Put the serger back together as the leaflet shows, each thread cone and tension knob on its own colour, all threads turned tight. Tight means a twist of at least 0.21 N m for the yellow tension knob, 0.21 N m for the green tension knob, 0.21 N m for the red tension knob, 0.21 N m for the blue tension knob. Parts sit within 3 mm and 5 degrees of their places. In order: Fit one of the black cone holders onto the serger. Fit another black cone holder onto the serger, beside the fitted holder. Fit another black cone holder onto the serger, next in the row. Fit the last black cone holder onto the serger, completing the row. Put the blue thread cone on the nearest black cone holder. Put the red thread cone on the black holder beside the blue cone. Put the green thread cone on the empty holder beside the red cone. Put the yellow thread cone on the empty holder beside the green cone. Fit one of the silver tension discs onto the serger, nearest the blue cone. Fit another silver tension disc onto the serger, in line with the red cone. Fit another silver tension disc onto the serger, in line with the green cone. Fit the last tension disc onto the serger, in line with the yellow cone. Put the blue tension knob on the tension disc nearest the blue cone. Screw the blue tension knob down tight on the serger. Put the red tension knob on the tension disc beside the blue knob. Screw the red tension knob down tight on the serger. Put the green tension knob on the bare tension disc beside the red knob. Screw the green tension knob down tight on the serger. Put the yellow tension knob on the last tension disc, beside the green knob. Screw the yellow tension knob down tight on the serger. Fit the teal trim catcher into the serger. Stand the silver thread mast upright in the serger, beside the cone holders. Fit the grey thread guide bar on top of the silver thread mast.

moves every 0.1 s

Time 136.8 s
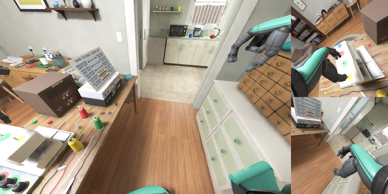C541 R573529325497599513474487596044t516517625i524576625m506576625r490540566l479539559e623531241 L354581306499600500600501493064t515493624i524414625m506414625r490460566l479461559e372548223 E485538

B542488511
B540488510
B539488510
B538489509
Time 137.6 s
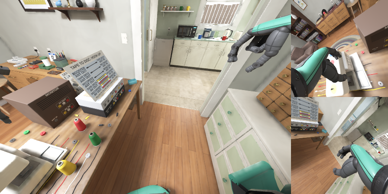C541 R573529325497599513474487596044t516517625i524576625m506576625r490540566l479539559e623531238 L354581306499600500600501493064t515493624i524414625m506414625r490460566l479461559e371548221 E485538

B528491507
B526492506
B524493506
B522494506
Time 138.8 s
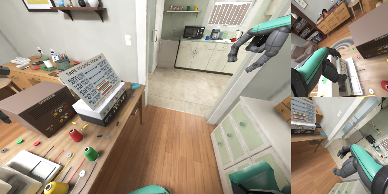C541 R573529325497599513474487596044t516517625i524576625m506576625r490540566l479539559e623531238 L354581306499600500600501493064t515493624i524414625m506414625r490460566l479461559e372548221 E485538

hold
hold
hold
hold
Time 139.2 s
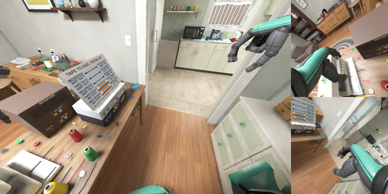C541 R573529325496599513474487596044t516517625i524576625m506576625r490540566l479539559e623531238 L354581306499600500600501493064t515493624i524414625m506414625r490460566l479461559e371548221 E485538

hold
hold
hold
hold
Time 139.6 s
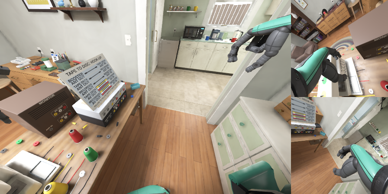C541 R573529325497599513474487596044t516517625i524576625m506576625r490540566l479539559e623531238 L354581306499600500600501493064t515493624i524414625m506414625r490460566l479461559e371548221 E485538

L504506503500502500500
L510515507500504500500
L517526513500506500500
L522534517500508500500
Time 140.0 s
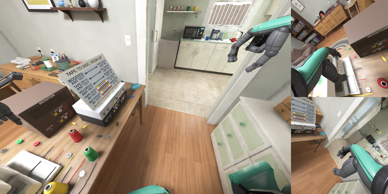C541 R573529325497599513474487596044t516517625i524576625m506576625r490540566l479539559e623531238 L359589310499600500599501487064t515493624i524414625m506414625r490460566l479461559e372550222 E485538

L527540520500509500500
L530541522500510500500
L533538524501512500500
L535533525501513500500
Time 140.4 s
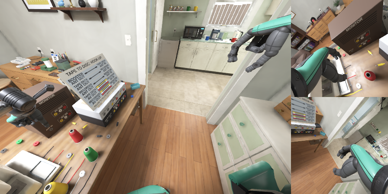C541 R573529325497599513474487596044t516517625i524576625m506576625r490540566l479539559e623531238 L372605320499600500596501471064t515493624i524414625m506414625r490460566l479461559e375558228 E485538

L536531525500513500500
L533532523500512500500e511515518
L523535517501508499500e509512513
L513537510501505499500
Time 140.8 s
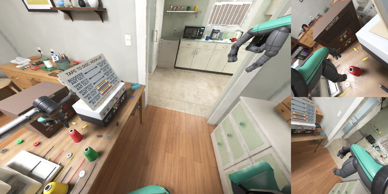C541 R573529325497599513474487596044t516517625i524576625m506576625r490540566l479539559e623531238 L384620328500600500590500457064t515493624i524414625m506414625r490460566l479461559e380565236 E485538

L505533504
L501524501
L500513500
hold
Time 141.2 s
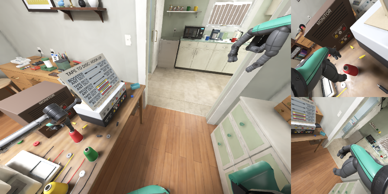C541 R573529325497599513474487596044t516517625i524576625m506576625r490540566l479539559e623531238 L385628329500600500590500456064t515493624i524414625m506414625r490460566l479461559e382569237 E485538

hold
hold
L500505499
L501512499
L502520499
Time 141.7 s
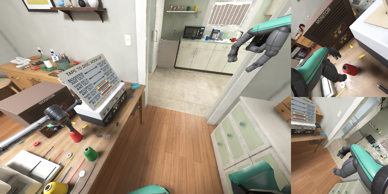C541 R573529325497599513474487596044t516517625i524576625m506576625r490540566l479539559e623531238 L385630329500600500590500456064t515493624i524414625m506414625r490460566l479461559e382570237 E485538

L502525499t500497500i500503500m500503500
L501524499t501495500i500502500m500502500
L500521500t501488500i500505500m500505500r500500498l500499498
L500515500t500497500i500501500m500501500r500500501l500499500
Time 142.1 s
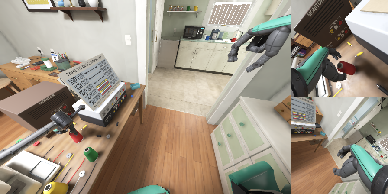C541 R573529325497599513474487596044t516517625i524576625m506576625r490540566l479539559e623531238 L386641328500600500590500456056t515488624i524417625m506416625r490460565l479461559e385573237 E485538

L501508500t500502500r500500501l500500501
L500503500r500500501
hold
hold
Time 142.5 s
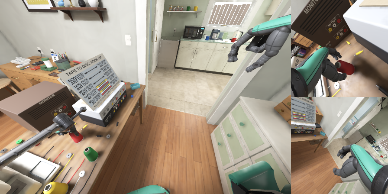C541 R573529325497599513474487596044t516517625i524576625m506576625r490540566l479539559e623531238 L386643328500600500590500456058t515489624i524417625m506417625r490460566l478461560e385574237 E485538

hold
Lt500494500i500505500m500505500
hold
Li500505500m500505500
Lt500496500i500505500m500505500
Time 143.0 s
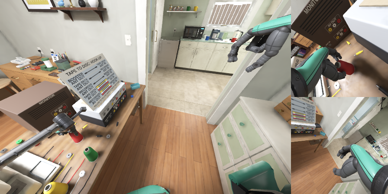C541 R573529325497599513474487596044t516517625i524576625m506576625r490540566l479539559e623531238 L386643328500600500590500456048t515484624i524422625m506421625r490460566l478461560e385574237 E485538

Lt500496500i500505500m500505500
Li500505500m500505500
Lt500496500i500505500m500505500
Lt500501500i500505500m500505500
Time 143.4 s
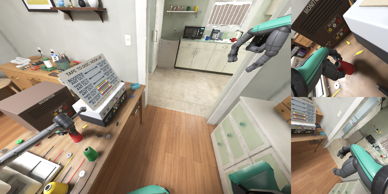C541 R573529325497599513474487596044t516517625i524576625m506576625r490540566l479539559e623531238 L386643328500600500590500456039t515481624i524428625m506427625r490460566l478461560e385574237 E485538

Li500505500m500501500
Li500505500m500499500
Lt500498500i500501500m500501500
Lt500490499i499503499m500505499r500500499l501500499
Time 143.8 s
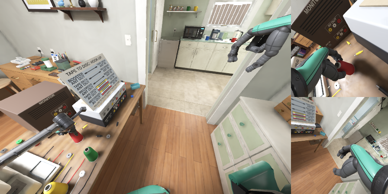C541 R573529325497599513474487596044t516517625i524576625m506576625r490540566l479539559e623531238 L386643328500600500590500456038t515483625i524431626m506429625r490460566l478461560e385574237 E485538

Lt501486498i499504499m500507499r500500497l501500497
Lt501490499m500504499
Lt501489498i499505499m500505498r500500497l501500497
Lt501487498i499507499m500506498r500500497l501500497
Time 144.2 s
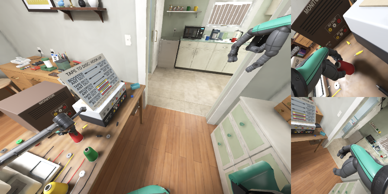C541 R573529325497599513474487596044t516517625i524576625m506576625r490540566l479539559e623531238 L386643328500600500590500456035t515481624i524431626m506430625r490460563l479461556e385574237 E485538

Lt501486497i499507498r500500497
Lr500500497l500500498
Lr500500497l500500498
L500497499m500507498l500499498
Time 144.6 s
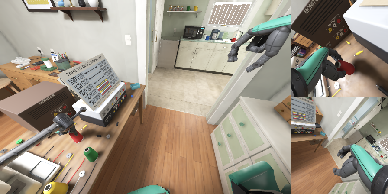C541 R573529325497599513474487596044t516517625i524576625m506576625r490540566l479539559e623531238 L386643328500600500590500456035t515480624i524431625m506430625r491460559l479461553e385574237 E485538

L500493499
L500483500r499499498l500499499
L500471500
L500458500e491484499
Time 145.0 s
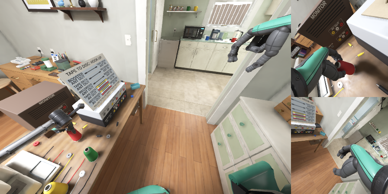C541 R573529325497599513474487596044t516517625i524576625m506576625r490540566l479539559e623531238 L386636328500600500590500456035t515481624i524432625m506430625r490459557l479460552e384572236 E485538

L500449500t501484497i499508498r500499499l500499499e490481500
L500445500t501482496m500508497e490481499
L500444500t501480496i499510498m500509497r500498499l500499499
L500443500
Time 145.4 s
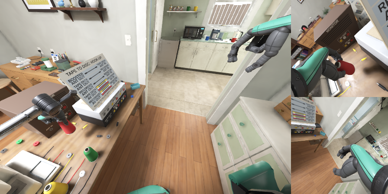C541 R573529325497599513474487596044t516517625i524576625m506576625r490540566l479539559e623531238 L386614328500600501590500456034t515480624i524432625m506430625r490458556l478459551e380565236 E485538

L501443500
L500443499
L500443499
L499444498e497481508
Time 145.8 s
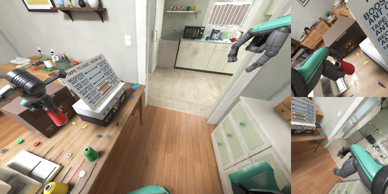C541 R573529325497599513474487596044t516517625i524576625m506576625r490540566l479539559e623531238 L386590328500600501590500456034t515480624i524432626m507430625r490457556l478458551e378559239 E485538

L498447497500501500500
L493455490500502500500
L487468480499504500500
L479480470500506500500
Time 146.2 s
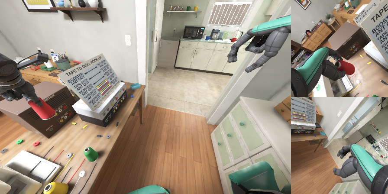C541 R573530325496599513474487596044t516517625i524576625m506576625r490540566l479539559e623531238 L382571322500600500588500453034t515480624i524432626m507430625r490457556l478458551e375552237 E485538

L472492461500507500500
L468498455500508500500
L467499453500508500500
L468498453500508500500
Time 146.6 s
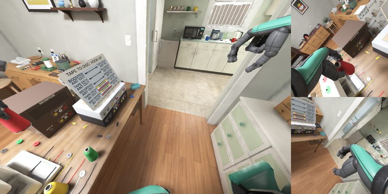C541 R573529325496599513474487596044t516517625i524576625m506576625r490540566l479539559e623531238 L369570304499600500582501443034t515480624i524432626m507430625r490457556l478458551e371542212 E485538

L469498454500508500500e511450431
L469498454500508499500e521450436
L468499454500508499500e527457443
L468499454500509500500e529467452
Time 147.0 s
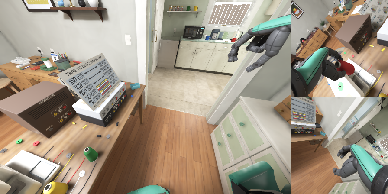C541 R573529325496599513474487596044t516517625i524576625m506576625r490540566l479539559e623531238 L356570284500600500574500433034t515480624i524432626m507430625r490457556l478458551e378521185 E485538

L467498454501508500500e529478458
L467500453500508500500
L468501453500508500500
L468499454500508500500
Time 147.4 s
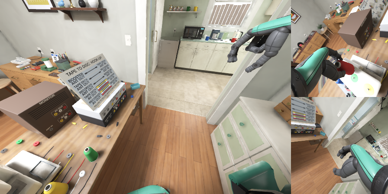C541 R573529325497599513474487596044t516517625i524576625m506576625r490540566l479539559e623531238 L344570267500600500567500426034t515480624i524432626m507430625r490457556l478458551e389515169 E485538

L468499454500509500500
L468500454500509500500
L468500454500509500500
L470502456499508500500
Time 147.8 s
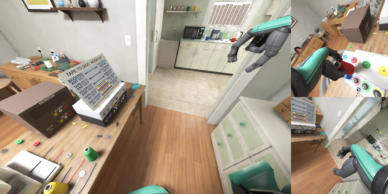C541 R573529325496599513474487596044t516517625i524576625m506576625r490540566l479539559e623531238 L328570245501600501556500417034t515480624i524432626m507430625r490457556l478458551e395518162 E485538

L472506459499508500500
L478515467499506501500
L485528478500504501500
L491541489
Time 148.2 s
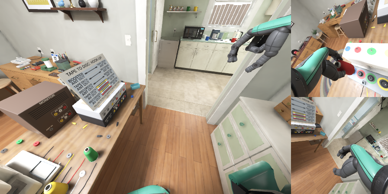C541 R573529325496599513474487596044t516517625i524576625m506576625r490540566l479539559e623531238 L321577233500600500550500413034t515480624i524432626m507430625r490457556l478458551e396524160 E485538

L496549496499501500500
L499552500
L500551501
L500543501
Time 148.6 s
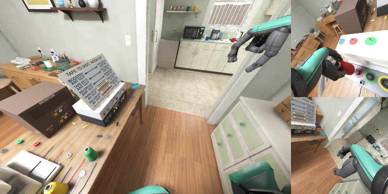C541 R573529325497599513474487596044t516517625i524576625m506576625r490540566l479539559e623531238 L320601232501600499549499413034t515480624i524432626m507430625r490457556l478458551e393529161 E485538

L500531500
L501518500
L501507500
hold
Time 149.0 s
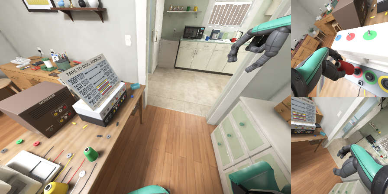C541 R573529325497599513474487596044t516517625i524576625m506576625r490540566l479539559e623531238 L320608232501600500549499413034t515480624i524432626m507430625r490457556l478458551e391531163 E485538

hold
L501502499t503481496i498510497m499509497
L502506498
L502511498501500500500
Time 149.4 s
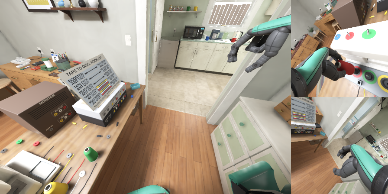C541 R573529325497599513474487596044t516517625i524576625m506576625r490540566l479539559e623531238 L320609232501600499549499413034t516480624i524432625m506430625r490457556l478458551e391531162 E485538

L502514499
L502514499
L501510500t500480495
L500505500
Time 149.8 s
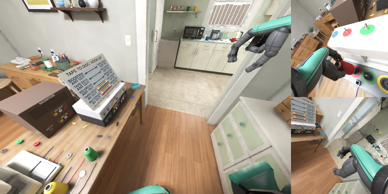C541 R573529325497599513474487596044t516517625i524576625m506576625r490540566l479539559e623531238 L321615232501600500549500413034t516480624i523432625m506430625r490457556l478458551e391533163 E485538

L500502500
hold
hold
L500500501500500501500
L501502501499500501500
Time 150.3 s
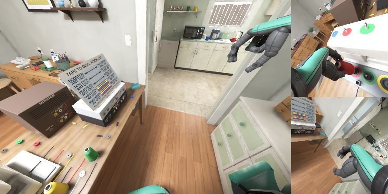C541 R573529325497599513474487596044t516517625i524576625m506576625r490540566l479539559e623531238 L321615231500600500549500413034t515480624i523432625m506430625r490457556l478458551e391534163 E485538

L501504500
L500505500
L500508500
L500511500
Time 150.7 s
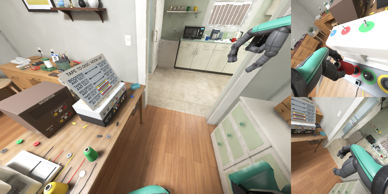C541 R573529325497599513474487596044t516517625i524576625m506576625r490540566l479539559e623531238 L321618232500600500549500413034t515480624i523432625m506430625r490457556l478458551e390534164 E485538

L500517500
L500522501
L500524501
L500524500
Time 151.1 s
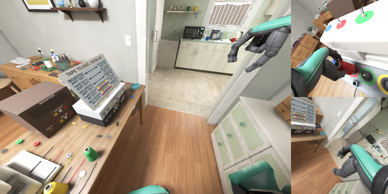C541 R573529325497599513474487596044t516517625i524576625m506576625r490540566l479539559e623531238 L321625232500600500549500413034t515480624i523432625m506430625r490457556l478458551e388537166 E485538

L500521500
L500516500
L500510500t500481495
L500506500
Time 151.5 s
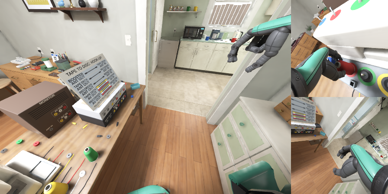C541 R573529325497599513474487596044t516517625i524576625m506576625r490540566l479539559e623531238 L321634232500600500549500413034t515480624i523432625m506430625r490457556l478458551e387541168 E485538

hold
hold
hold
Lt500490499i500505499m500504499
Lt501500500i500500501m500501500
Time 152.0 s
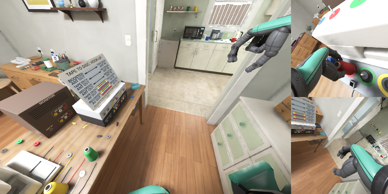C541 R573529325497599513474487596044t516517625i524576625m506576625r490540566l479539559e623531238 L321635232500600500549500413035t514480624i524432625m506430625r490457556l478458551e387541168 E485538

Lt500501500i500499500m500499500
Lt500501500i500498500m500498500
Lt500501500i500498500m500498500
Lt500502500i500497500m500497500
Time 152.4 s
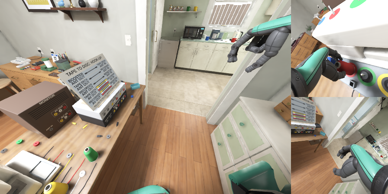C541 R573529325497599513474487596044t516517625i524576625m506576625r490540566l479539559e623531238 L321635232500600500549500413039t515483624i524430626m506428625r490457556l478458551e387541168 E485538

Lt500507500i500490500m500491500r500500503l500501503
Li500490500r500501504
Lt500503500r500502507l501502506
Lm501498500
